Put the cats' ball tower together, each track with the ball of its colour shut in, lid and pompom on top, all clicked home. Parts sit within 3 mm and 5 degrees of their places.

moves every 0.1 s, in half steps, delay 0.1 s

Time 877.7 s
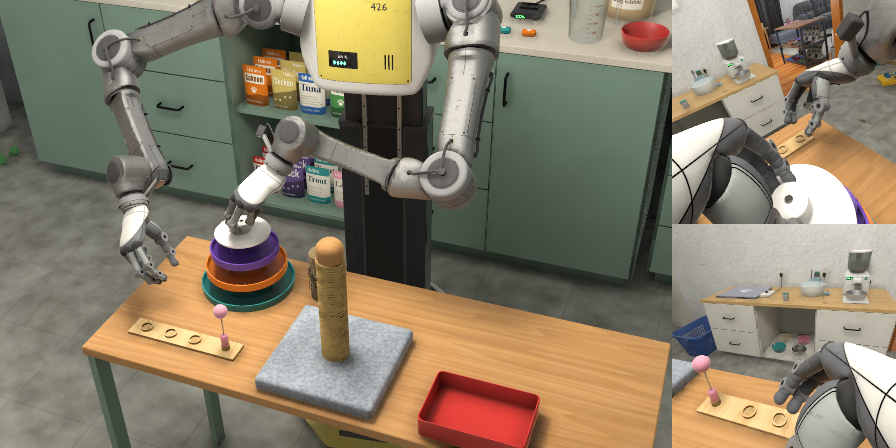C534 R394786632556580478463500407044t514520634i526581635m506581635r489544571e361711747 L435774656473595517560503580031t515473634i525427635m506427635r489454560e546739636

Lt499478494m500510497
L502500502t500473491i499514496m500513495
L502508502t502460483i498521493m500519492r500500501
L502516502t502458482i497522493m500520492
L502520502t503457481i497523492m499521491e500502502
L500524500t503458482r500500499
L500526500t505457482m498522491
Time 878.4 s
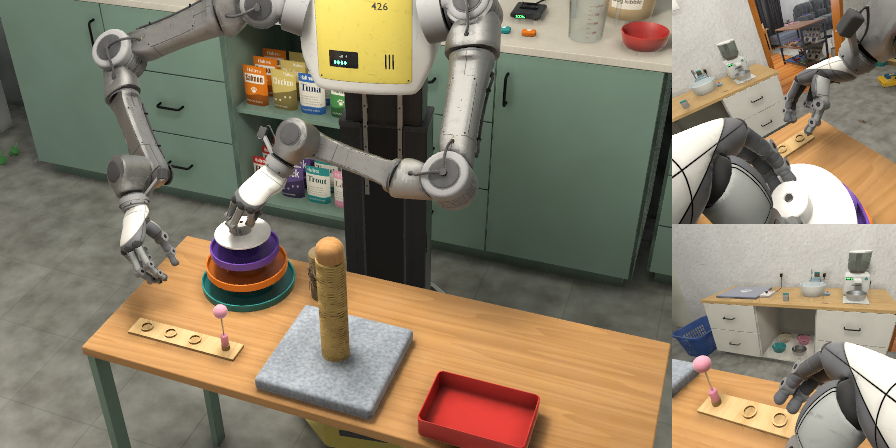C534 R395786632556580478463500407044t514520634i526581635m506581635r489544571e361711747 L435775657472595517560503580029t515472633i526427635m507427635r489454561e546739636

L500524500t505457482i496522493m499522491
L500516500t505457482
L500504500t505457482
L500494500t505457482
L500486502t505457481
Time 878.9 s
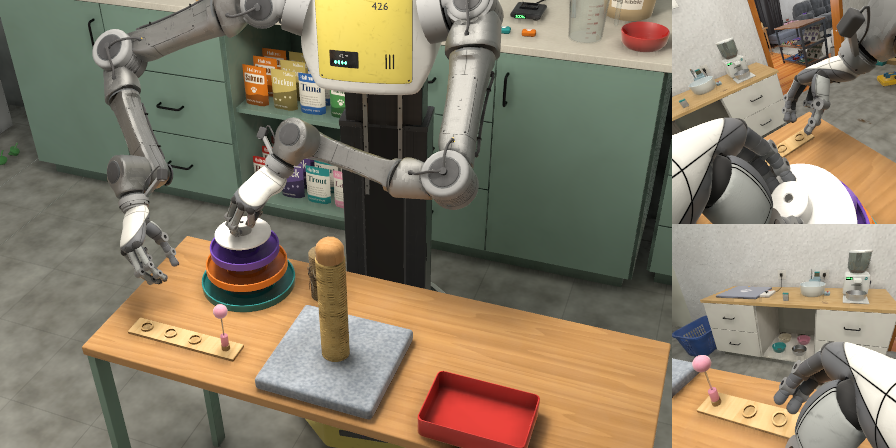C534 R394786632556580478463500407044t514520634i526581635m506581635r489544571e361711746 L435775656473595517560502580029t515473634i525427635m506427635r489454560e546739636

L502484502t505456481
Lt505456481i498522492
Lt505457481
Lt505457481
Lt505457481
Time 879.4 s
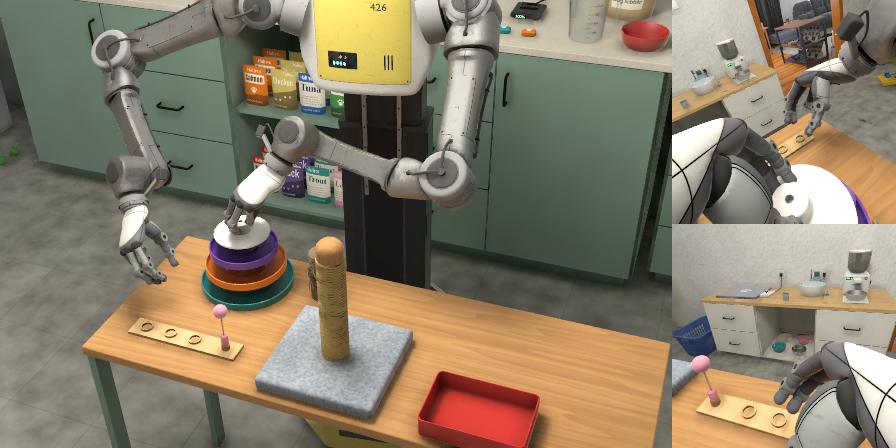C534 R394786632556580478463500407044t514520634i526581635m506581635r489544571e361711747 L435774656473595517560502580029t515473634i526427636m506428635r489454560e546739636

Lt505457481
Lt505457481
Lt506457481
Lt506457481
Lt506457481
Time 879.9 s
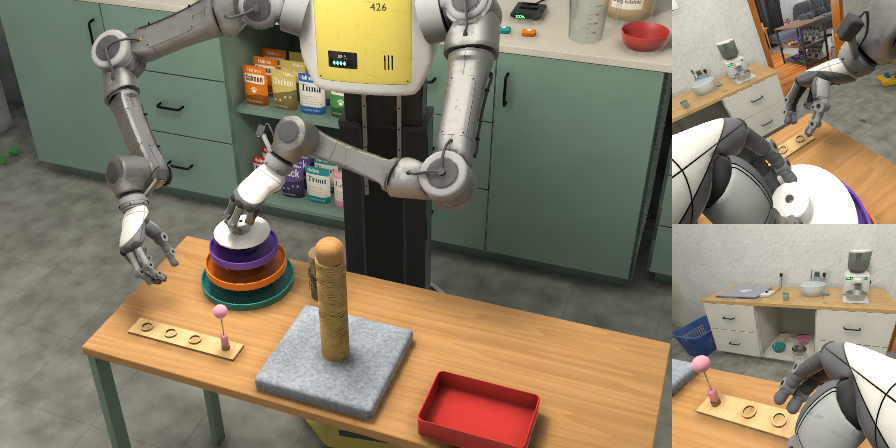C534 R394786632556580478463500407044t514520634i526581635m506581635r489544571e361711747 L435773656473595517560503580029t515473634i527427636m506428635r489454560e546739636

Lt506457481
Lt506457481
Lt506457481
Lt506457481
Lt506457481
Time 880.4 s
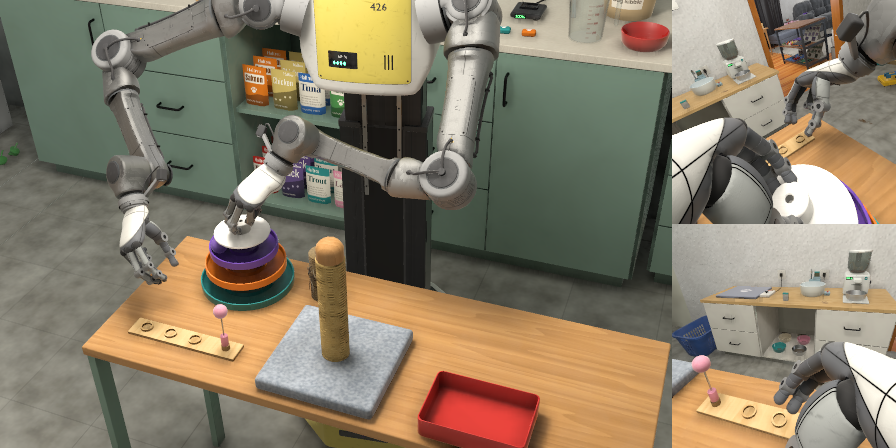C534 R394786632556580478463500407044t514520634i526581635m506581635r489544571e361711747 L435773656473595517560503580029t515472634i527427636m506428635r489454560e546739636

Lt506457481
Lt506457481
Lt506457481
Lt506457481
Lt506457481i496523492
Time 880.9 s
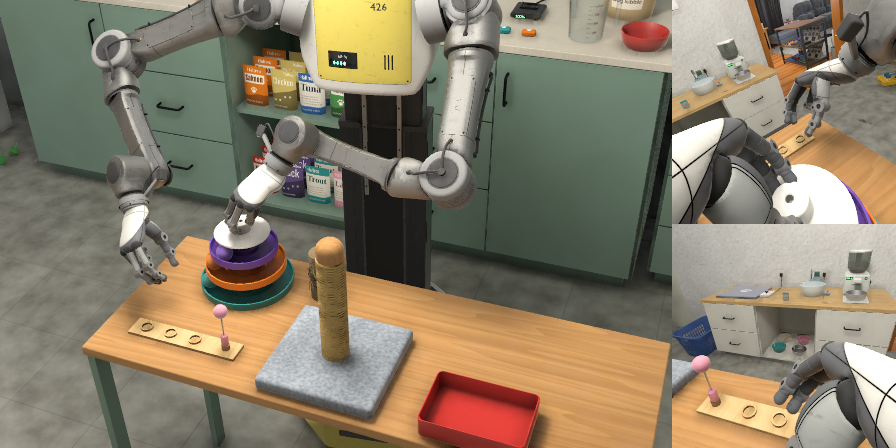C534 R394786632556580478463500407044t514520634i526581635m506581635r489544571e361711747 L435773656473595517560503580029t515472634i527427636m506428635r489454560e546739636

Lt506457481
Lt506457481
Lt506457481
Lt507457481
Lt507457481
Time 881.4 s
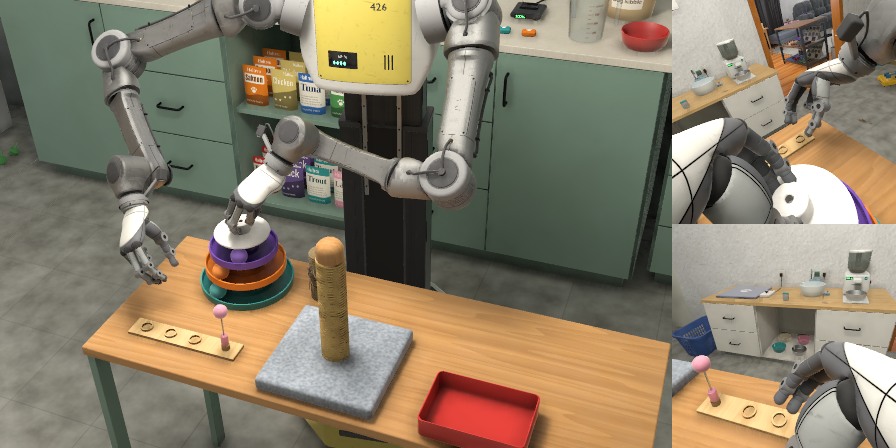C534 R394786632556580478463500407044t514520634i526581635m506581635r489544571e361711747 L435773656473595517560503580029t515473634i526427636m506428635r489454560e546739636

Lt507457481
Lt507457481
Lt507457481
Lt507457481
Lt507457481
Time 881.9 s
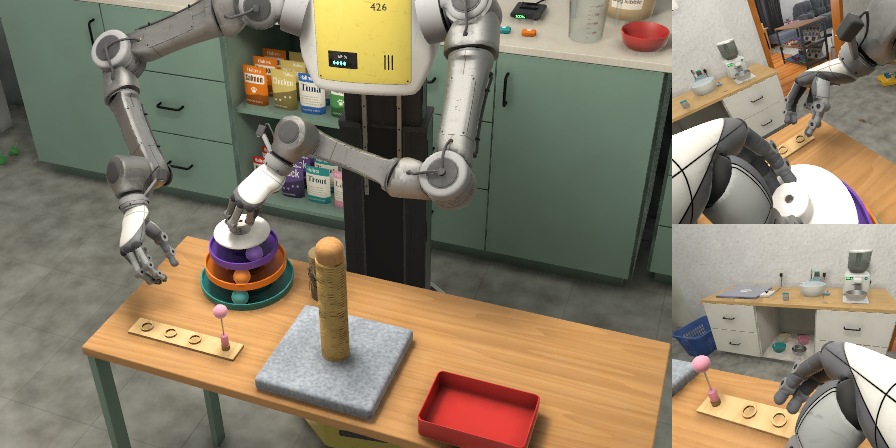C534 R394786632556580478463500407044t514520634i526581635m506581635r489544571e361711747 L435773656473595517560503580029t515472634i526427636m506428635r489454560e546739636

Lt507457481
Lt507457481
Lt507457481
Lt507457481
Lt507457481
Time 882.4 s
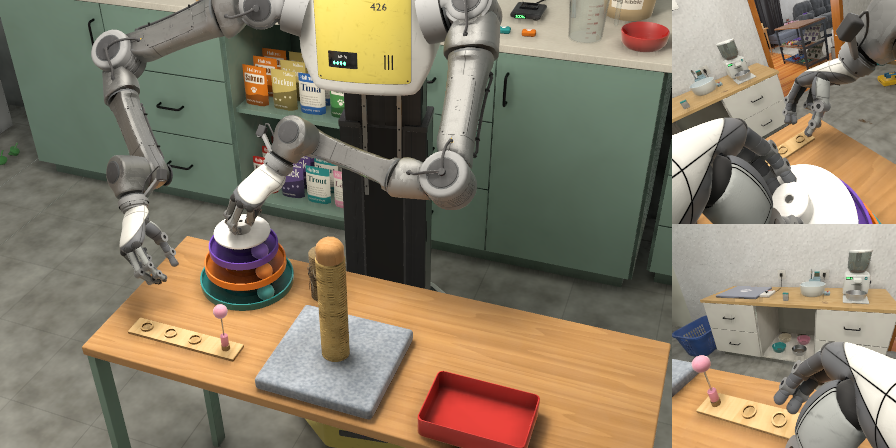C534 R394786632556580478463500407044t514520634i526581635m506581635r489544571e361711747 L435773656473595517560503580029t515473634i526427636m506428635r489454560e546739636

Lt507457481
Lt507457481
Lt507457481
Lt507457481
Lt507457481
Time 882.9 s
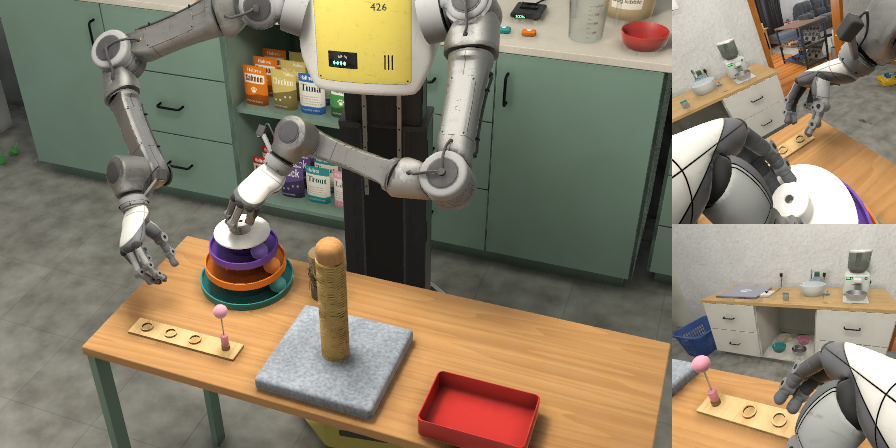C534 R394786632556580478463500407044t514520634i526581635m506581635r489544571e361711747 L435773656473595517560503580029t515473634i526427636m506428635r489454560e546739636

Lt507457481
Lt507457481
Lt507457481
Lt507457481
R505496492500498500500t501503500i500497500m500496500 L502498502t503477493i498512497m500511496
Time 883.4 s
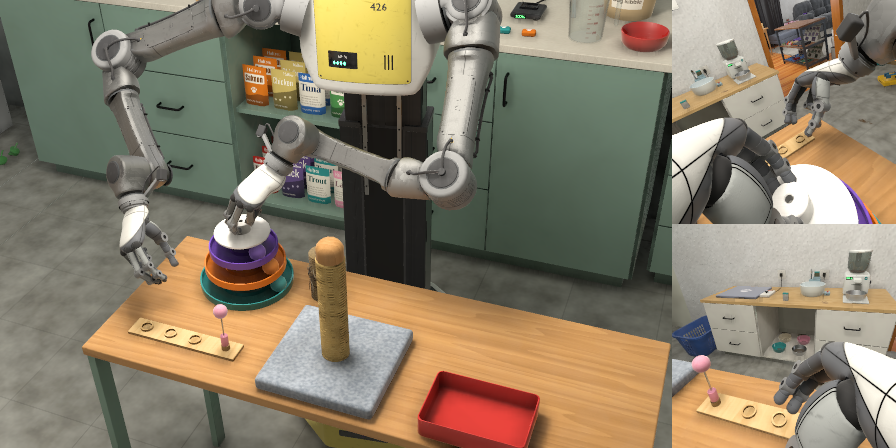C534 R394786632556580478463500407044t514520634i526581635m506581635r489544571e361711747 L435773656473595517560503580029t515473634i526427636m506428635r489454560e546739636

R510494475500496500500t501505500i500495500m500495500 L502504502t500501500i500501500m500501500
R518496454500490500500m500495500 L504504500i500499500m500499500
R529502435500482500500t501504500i500495500m500495500
R530506431500480502500t501504500 L506490497t500499500i500499500m500498500
R527506441500482502500t500501500i499500500m500499500 L508470497i500499500m500498500e495482486
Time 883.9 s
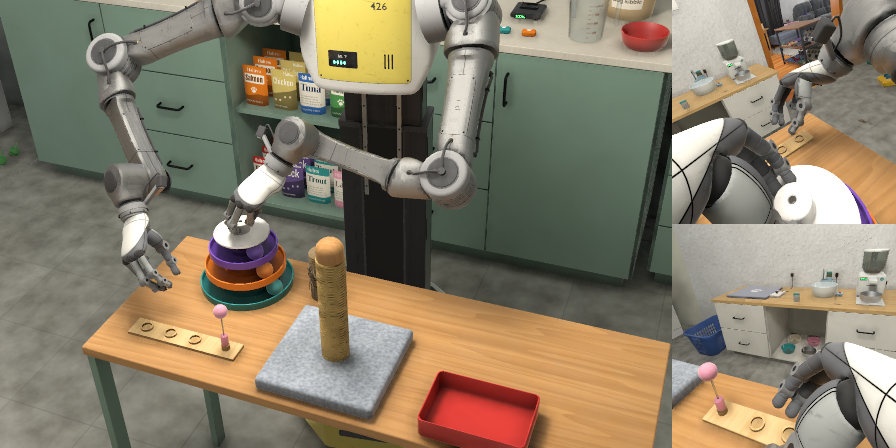C534 R399787621558579483473500404032t515526634i526574635m506574635r489544571e359707728 L435774657473595517560503580034t514476634i526425636m506427635r489454560e546739636

R530510447500480500500t500506499i499497500m500497499r500500499 L516460495500498500500t500503499i500495500m500495500r500500501
R535516439500476500500t500501500i500499500m501500500r500499500 L529464491500496500500t499505499i500492500m500492500r500502505
R540518432500476502500t500505499i500497499m500497499r500500499e532454355 L551474484500492500500t499505500i500494500r500503507
R542520432500478504500t500499500i500501500m500501500r500500501 L578482471500486500500i500498500r500502507
R540520450500482502500 L593486466500482500500t500500501r500500506e577500489
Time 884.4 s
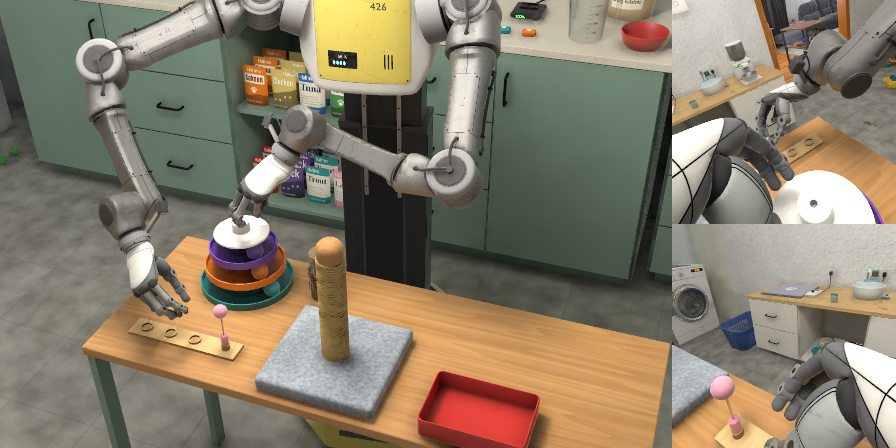C534 R408792604561579496493500400024t515531633i525571635m507571635r489543571e366697695 L443766653472595516556503583046t513481634i526418636m506418635r489457566e555737633

R530514473500490502500 L601490465500478498500t500499500m501500500r500500504e584498493
R518510494 L604494467500476498500e586502501
R508504501 L602496467500474498500e589504508
R504500502500500500500 L601496463500474498500e589500510
L601498463500476498500e592496514
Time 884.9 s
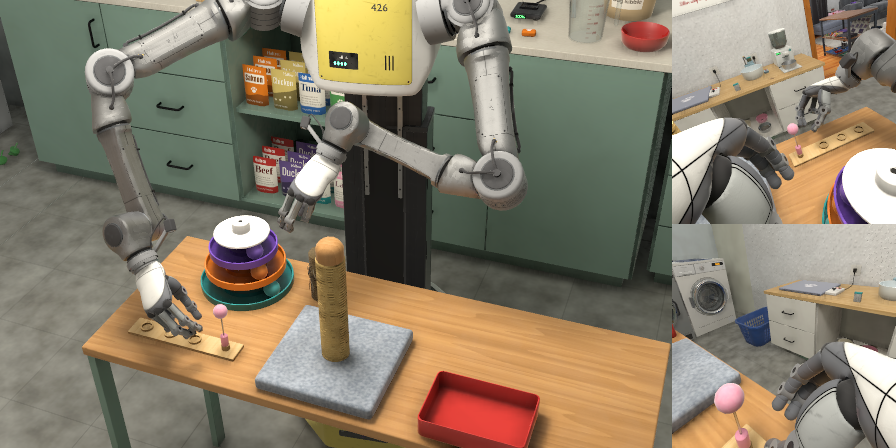C534 R413795599560580500500500400028t515529634i525573635m507572635r489543572e369698688 L467764644469595510538503592046t514480634i526418636m507418635r489457571e574738633

L594502468500478498500e584494515
L576500473500482500500e569492514
L564500478500486500500e561490513
L566502476500488498500e565484514
L564502476500490498500e563482515
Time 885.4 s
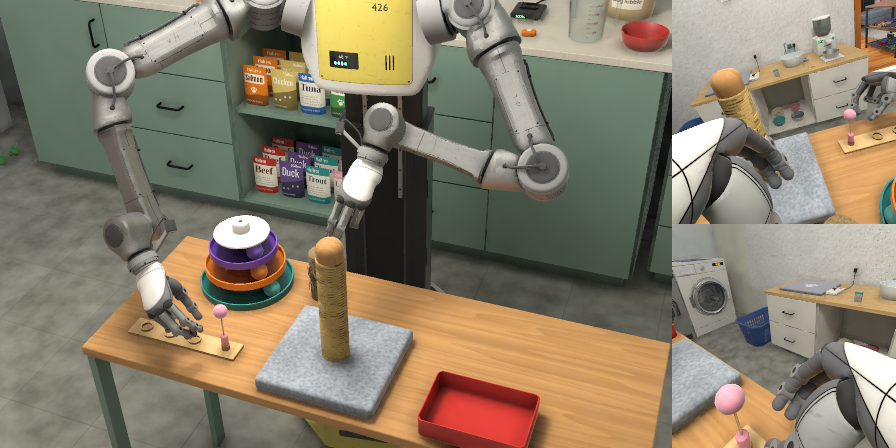C534 R413795598560580500500500400028t515529634i525573635m507572635r489543572e370698688 L490764635468595505521503598046t514480634i526418636m507418635r489457571e595737637

L553500483500492500500e551482512
L533500491
L514500497
hold
hold
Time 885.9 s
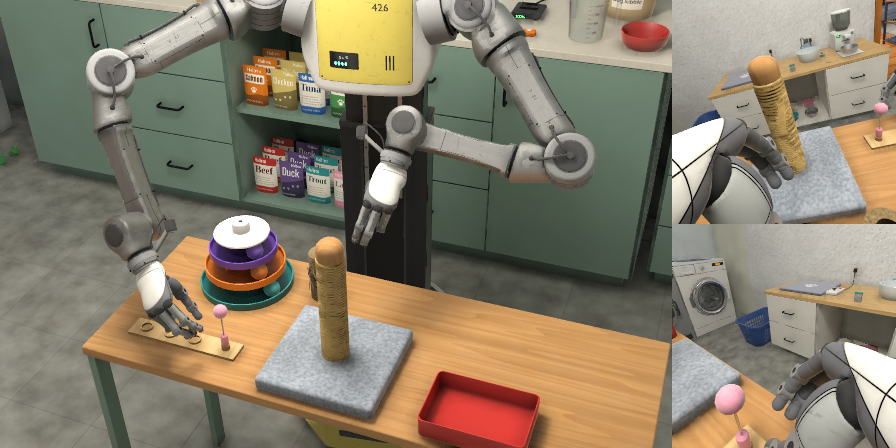C534 R413795599560580500500500400028t515529634i525573635m507572635r489543572e370698688 L501764631468595503515502599046t514480634i526418636m507418635r489457571e607733640

R516508505
R531522505
R543534504
R548538502
R542534502
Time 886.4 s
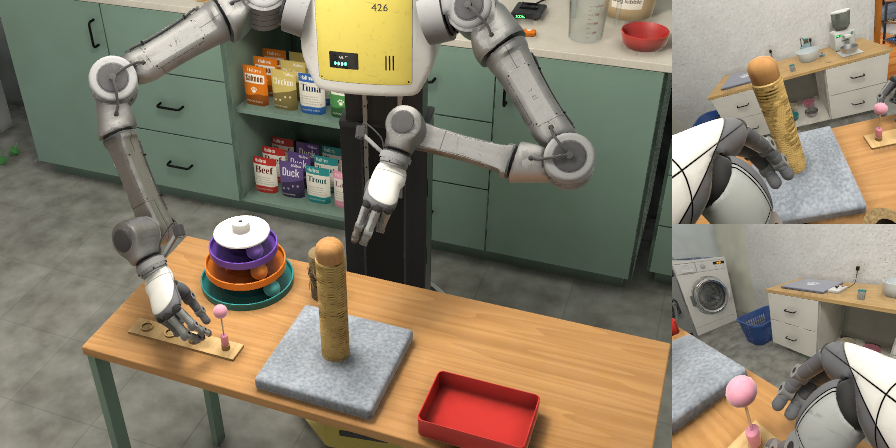C534 R419800599560580500500500400028t515529634i525573635m507572635r489543572e371704689 L501764631468595503515502599046t514480634i526418636m507418635r489457571e607733640

R528522502
R514510503
hold
hold
hold
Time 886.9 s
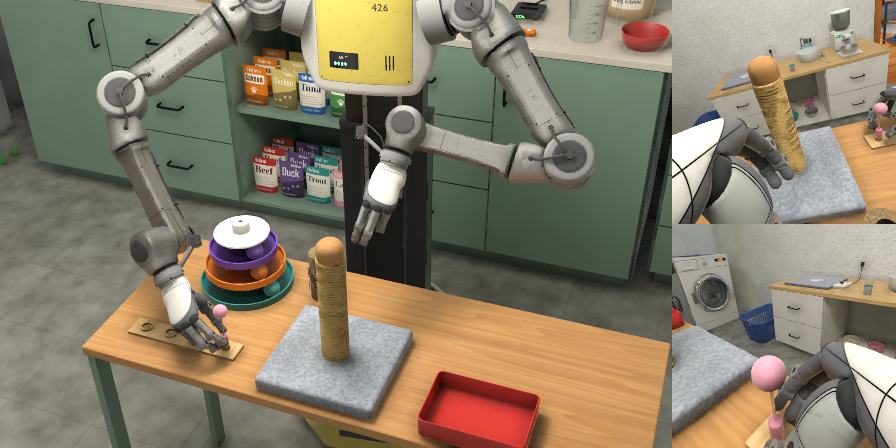C534 R425806599560580500500500400028t515529634i525573635m507572635r489543572e373712690 L501764631468595503515502599046t514480634i526418636m507418635r489457571e607733640

R504498502i500499500m500499500
R504500500t500503500i500496500m500496500
R504502500
R504500502i500496500m500496500
Rt500502500i500496500m500496500
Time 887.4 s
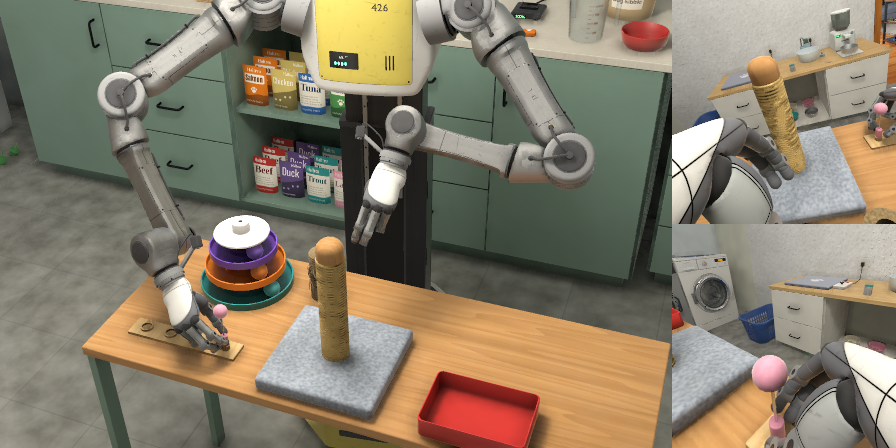C534 R425806599560580500500500400021t516532634i525569635m507569635r489543572e374712690 L501764631468595503515502599046t514480634i526418636m507418635r489457571e607733640

Rt500502500i500495500m500496500
R502498502t500502501i500495500m500496500
Rt500503501i500495500m500496500
Rt501504500i500495500m500496500
Ri500495500m500496500
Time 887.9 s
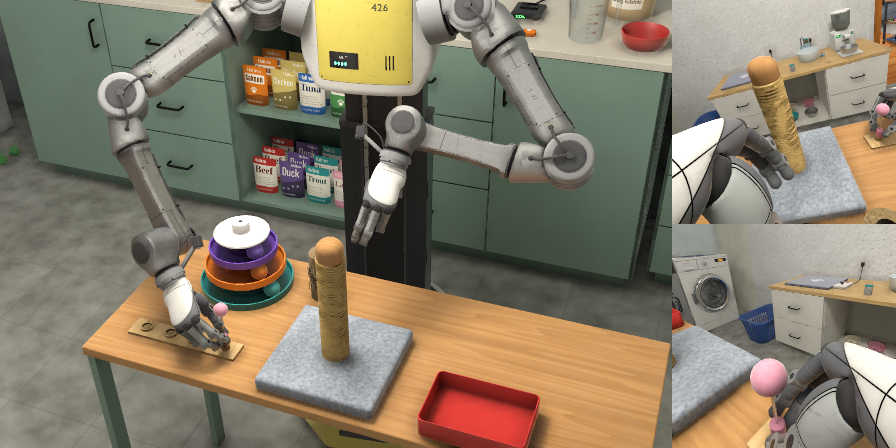C534 R426806599560580500500500400012t516534635i525562636m507563635r489543572e374712690 L501764631468595503515502599046t514480634i526418636m507418635r489457571e607733640

Ri500499499m500500499
R502496502t501508498i499497498m500498499r500500498
R502478504t501514496i499495498m500496498r500500497
R503458506t502516495i499492497m500494497r500500497
R504438520500498500500t501514496r500500497
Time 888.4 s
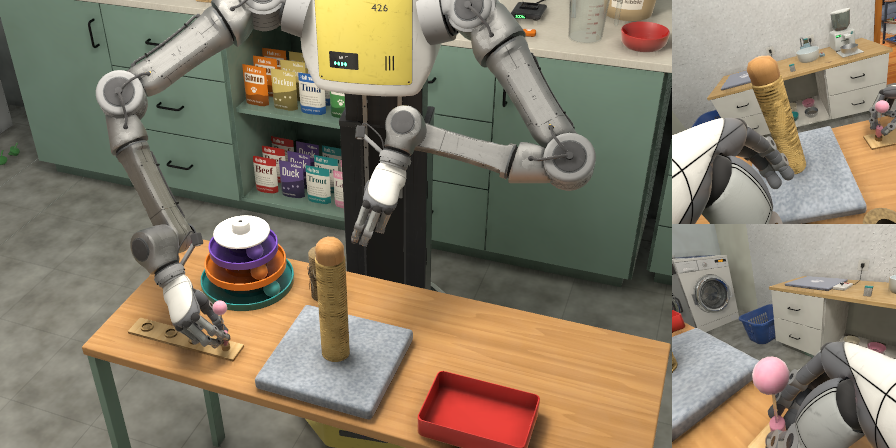C534 R426802599560580500500500400009t516537634i526562636m507562635r489543569e372710691 L500764631468595503515502599046t514480634i526418636m507418635r489457571e607733640

R505426538t501514496i498491497m499493497r500500497
R509426559500496502500t501514496r500500497
R511430575t501514495r500500497
R513428577500496500500t501514495r500501497
R515426575500494500500t501514496r500501497
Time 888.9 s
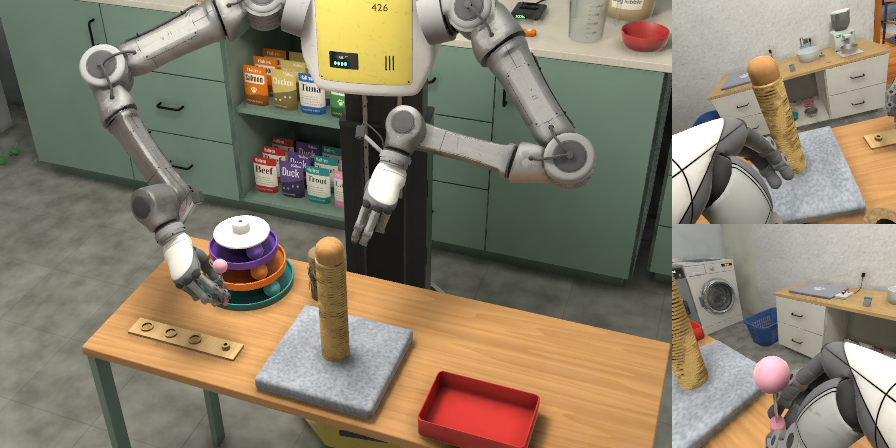C534 R427785613559581501502500400009t516537634i526561636m507561635r489544565e363703705 L500764631468595503516502599046t514480634i526418636m507418635r489457571e607733640

R515430579500494500500t501514496r500501497
R515440585502494500500t501514496r500501498
R514446591502494500500t501514495
R514452595500494500500t501514495r500502499
R515460599500494500500t501514496
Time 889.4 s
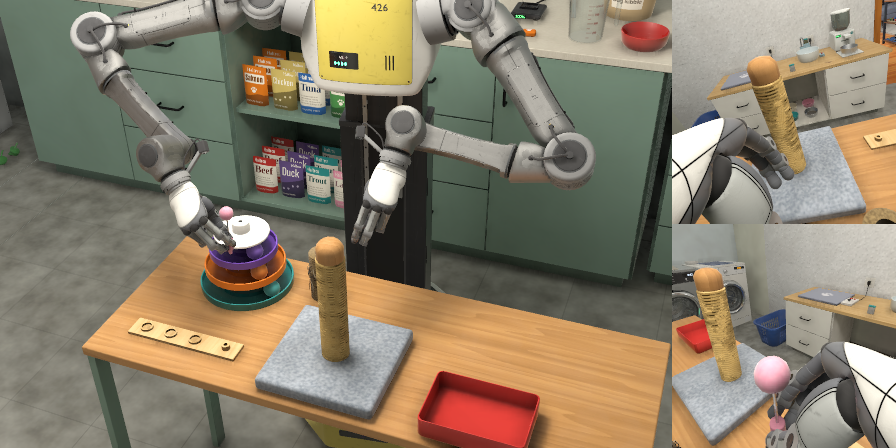C534 R429768635557582503506500400009t516536634i526561636m506561635r489545561e356692724 L500764631468595503516502599046t514480634i526418636m507418635r489457571e607733640

R517468599502494500500t501514496
R516480589t501514496
R512490573502496498500t501514496
R508504545t501514496
R504512522t501514496
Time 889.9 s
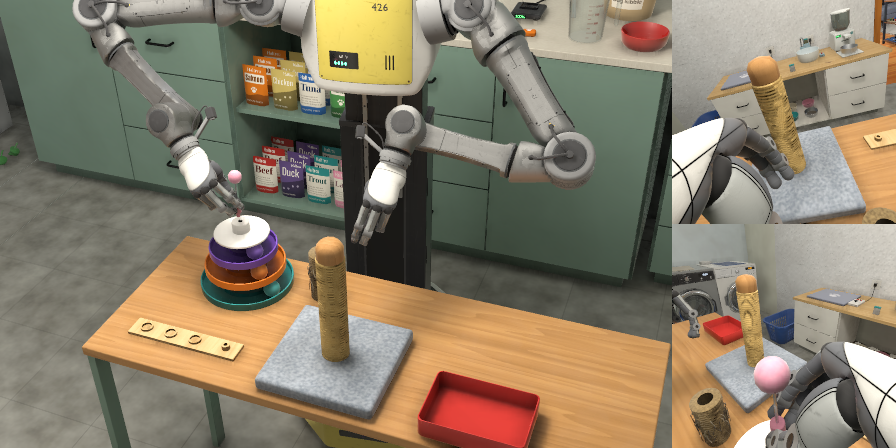C534 R432762658557582505509500400009t516536634i526561636m506561635r489547560e355683745 L501764631468595503516502599046t514480634i526418636m507418635r489457571e607733640

R503510508t501514496
Rt501514496
Rt501514495
Rt501514495
Rt501514496
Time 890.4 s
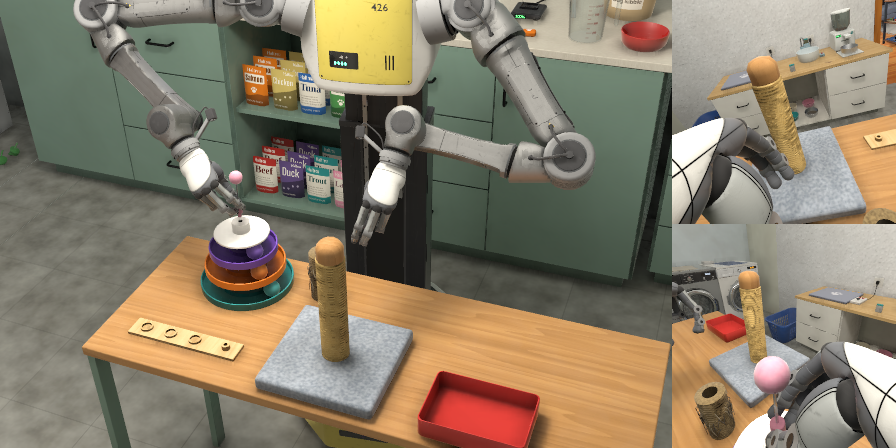C534 R432763658557582506510500400009t516536634i526561636m506561635r489547560e355684745 L500764631468595503515502599046t514480634i526418636m507418635r489457571e607733640

R502502498502500500500t501514496
R502506496504500498500t501514496
R502508498t501514496
R502508502t501514496
R502510502t501514496
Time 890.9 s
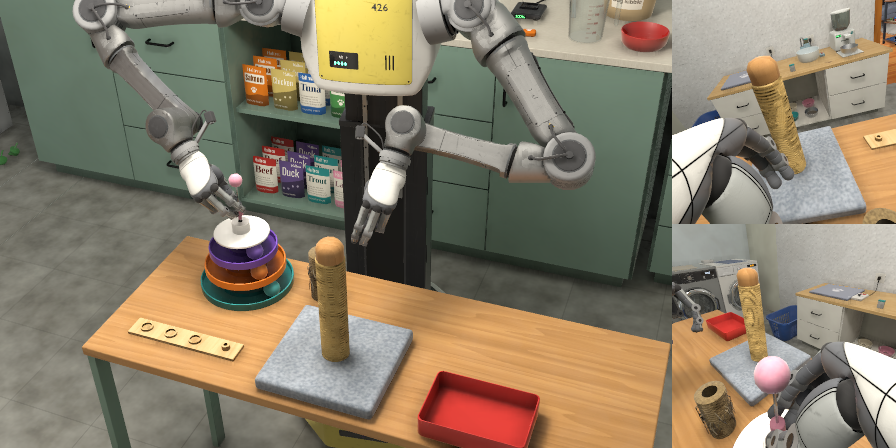C534 R432765658558581507510502400009t516536634i526561636m506561635r489547560e355685743 L500764631468595503515502599046t514480634i526418636m507418635r489457571e607733640

R502510502t501514496
R502506502t501514496
Rt501514496
Rt501514496
Rt501514496
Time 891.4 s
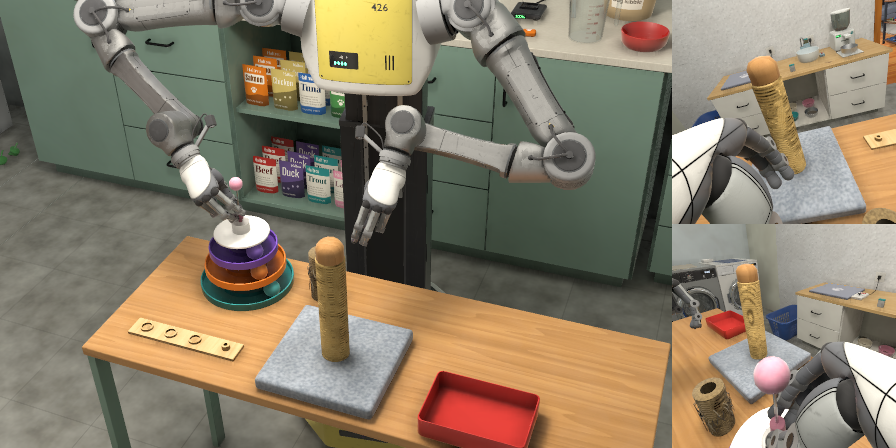C534 R432767658558581507510502400009t516536634i526561636m506561635r489547560e355686743 L500764631468595503515502599046t514480634i526418636m507418635r489457571e607733640

R502500502t501518494i498490496m500492496
R502506502t502528489i497485494m499487494r500499501
R502514502t503534485i496482492m499485492
R502518502t503534485i496481492m499484492
R502520502t503534485m499484491r500501499
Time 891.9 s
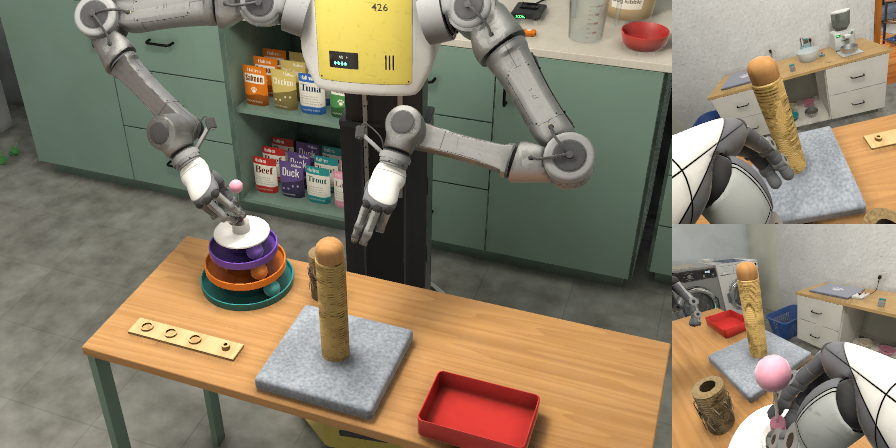C534 R432769658558581507510502400008t516537634i526561635m507561635r489546561e355688743 L500764631468595503515502599046t514480634i526418636m507418635r489457571e607733640

R502524502t503533485
Rt504534484i494484493m499484492
R500512502t504534484i494485493
R500502502t504534484
R502494502t504533485
